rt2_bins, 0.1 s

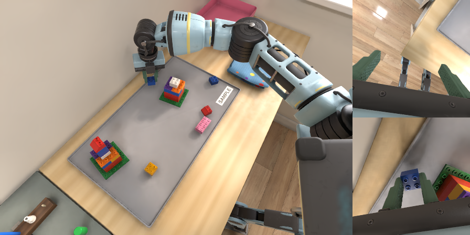R 620 -473 832, 0 0 -100, -90 -44 0, 30. L 416 133 1024, 0 0 -100, 0 -100 0, 110. Base. Camera 415 27 1431, 9 -50 -86, -97 -24 4

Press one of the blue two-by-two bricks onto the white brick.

0 123 129 142 128 128 112 208 128 128 128 128 128 128 0 128 128 128
